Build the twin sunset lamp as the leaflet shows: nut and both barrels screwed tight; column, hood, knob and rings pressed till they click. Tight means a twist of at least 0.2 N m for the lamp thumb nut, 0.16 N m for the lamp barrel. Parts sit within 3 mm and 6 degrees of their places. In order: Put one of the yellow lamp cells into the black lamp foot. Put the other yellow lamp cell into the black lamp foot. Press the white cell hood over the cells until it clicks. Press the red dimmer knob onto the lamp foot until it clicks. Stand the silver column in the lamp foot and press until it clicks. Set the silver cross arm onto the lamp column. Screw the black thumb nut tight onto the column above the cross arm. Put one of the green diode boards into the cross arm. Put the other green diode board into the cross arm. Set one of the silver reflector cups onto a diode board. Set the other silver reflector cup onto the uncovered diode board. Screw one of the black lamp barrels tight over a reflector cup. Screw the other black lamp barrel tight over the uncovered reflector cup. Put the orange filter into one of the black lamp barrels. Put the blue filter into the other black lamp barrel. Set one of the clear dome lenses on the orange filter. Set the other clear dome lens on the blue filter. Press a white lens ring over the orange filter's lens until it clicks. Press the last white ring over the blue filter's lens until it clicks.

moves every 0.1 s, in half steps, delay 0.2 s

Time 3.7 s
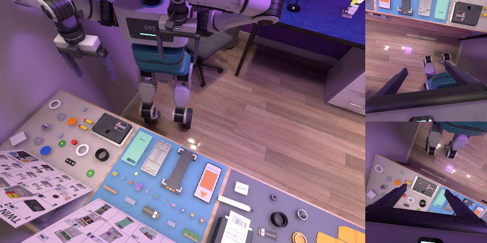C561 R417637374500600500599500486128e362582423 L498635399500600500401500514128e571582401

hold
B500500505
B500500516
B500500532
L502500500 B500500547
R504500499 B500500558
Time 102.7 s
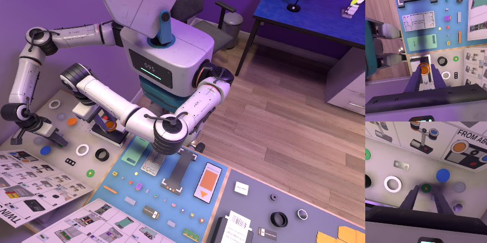C561 R357703331500600500404500529051e363619404 L436662330499600500458499409040e499605294

L593504442
L593506442
L595510443
L595512443
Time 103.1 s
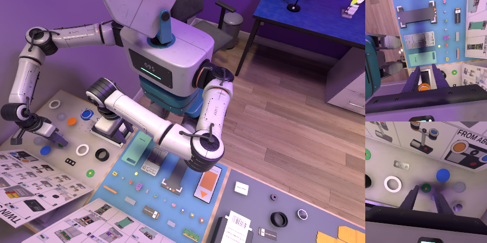C561 R357703331500600500404500529051e363619404 L457663317499600500458499409040e521608285

L594516445
L593518446
L593520446
L593522446
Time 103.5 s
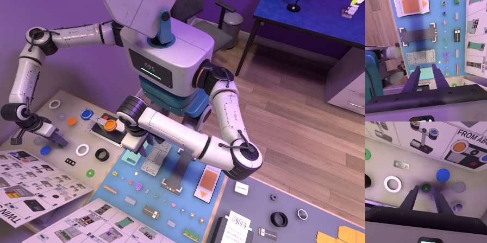C561 R357703331500600500404500529051e363619404 L475666307499600500458500409040e545613284

L594522449e606518530
L595522455
L597522455
L598522458
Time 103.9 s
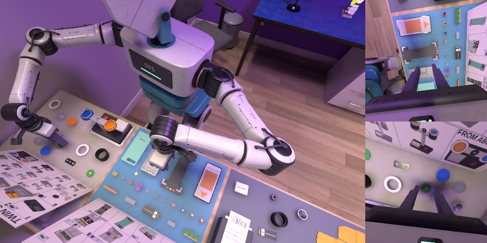C561 R357703331500600500404500529051e363619404 L495670296499600500458500409040e569618290

L599522461
L598522463
L599522465
L601522466
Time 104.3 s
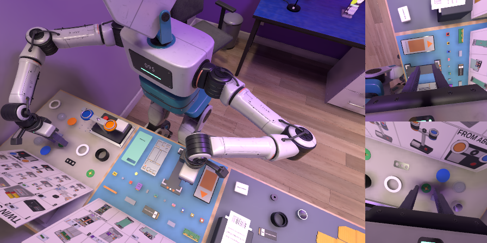C561 R357703331500600500404500529051e363619404 L517675288499600500458500409040e589623304

L603524470
L601524473
Re500498500 L602524476e540510570
L602524476
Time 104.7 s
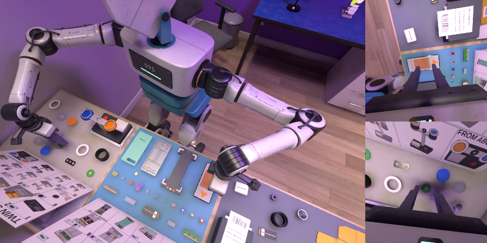C561 R357703331500600500404500529051e363619404 L542681281499600500458500409040e602625321

L603524479
L604524481
L605524484e517504554
L605526484e514506548
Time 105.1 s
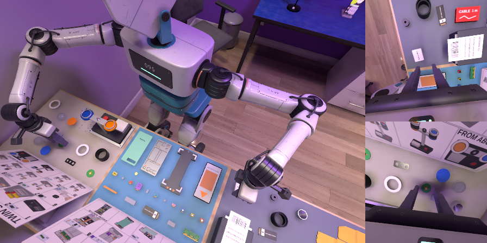C561 R357703331500600500404500529051e363619404 L562686277499600500458500409040e609626336

L604526486e509504539
L603526488e508500533
L602526490e504502522
L591528489e503502513
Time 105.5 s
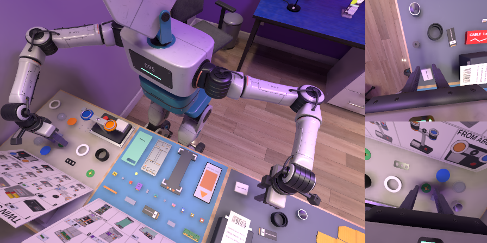C561 R357703331500600500404500529051e363619404 L588692274499600500458500409040e611627345

L574530491e501500507
L545532496e501502507
L517530498
L503518499
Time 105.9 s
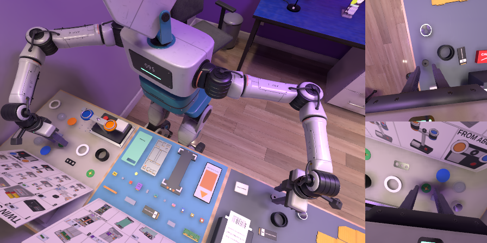C561 R357703331500600500404500529051e363619404 L602699273499600500458500409040e612628347

hold
L500500500
hold
hold
hold
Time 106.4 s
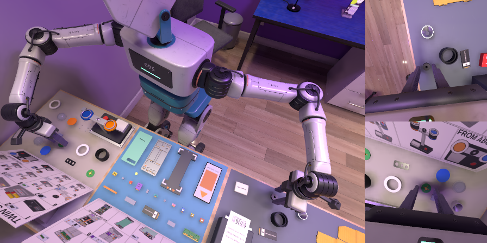C561 R357703331500600500404500529051e363619404 L602701273500600500458500409040e612628347

L498512499
L499524497
L501526498
L500520500
L500512500
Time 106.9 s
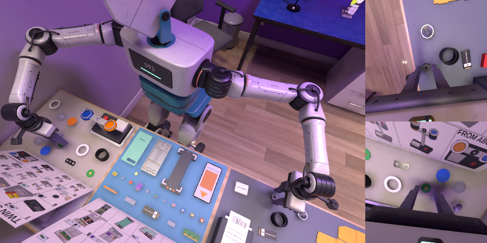C561 R357703331500600500404500529051e363619404 L602705272500600500458500409040e611628346

hold
hold
L500500500500500500476
hold
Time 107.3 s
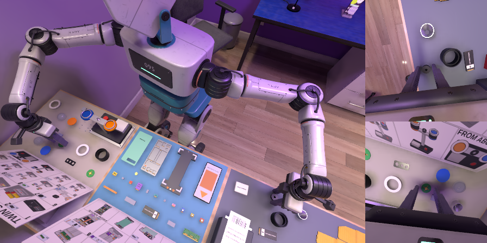C561 R357703331500600500404500529051e363619404 L602706272500600500458500409040e611628346

hold
hold
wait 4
L496474500
L488448501e501498503
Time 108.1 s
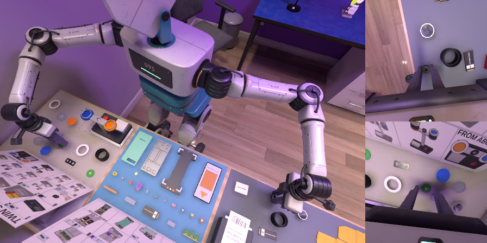C561 R357703331500600500404500529051e363619404 L602706272500600500458500409025e611628346

L468434506500496500500e500502500
L443430507500490500500e499498493
L421436509500484500500e497496487
L409444511502480501500e495500475
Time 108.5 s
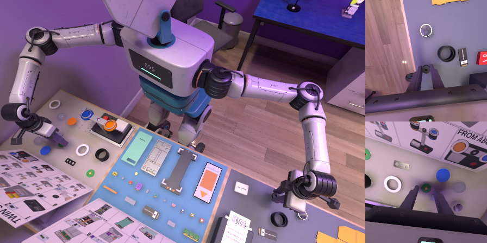C561 R357703331500600500404500529051e363619404 L595693273500600499461499408025e612627347

L405446510502476501500
L404448511502474501500
L401450512502472501500
L401452512502472501500
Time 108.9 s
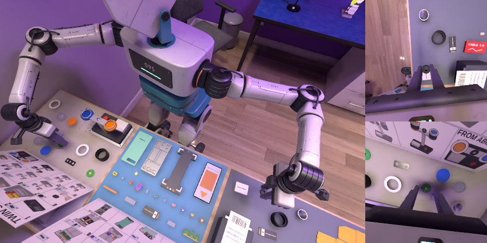C561 R357703331500600500404500529051e363619404 L577682275500600499476500403025e610626340

L401458514502472501500
L399462518499470502500
L397468521499470502500
L397472526501470503500
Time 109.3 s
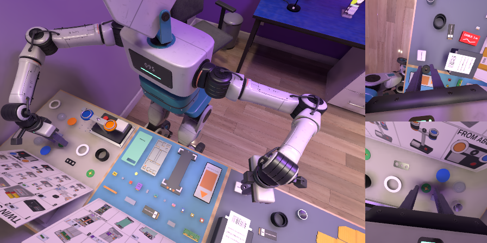C561 R357703331500600500404500529051e363619404 L552671278501600500500500400025e605625327

L396480527502470501500
L396484527502470501500
L395488529501472503500
L395490534499472502500e431486433
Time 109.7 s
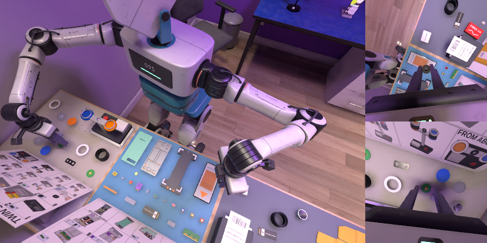C561 R357703331500600500404500529051e363619404 L532666283501600500519500402025e595623310

L396492536500470500500
L397492539500470500500
L399494543501472503500
L401494544501472503500e408478455
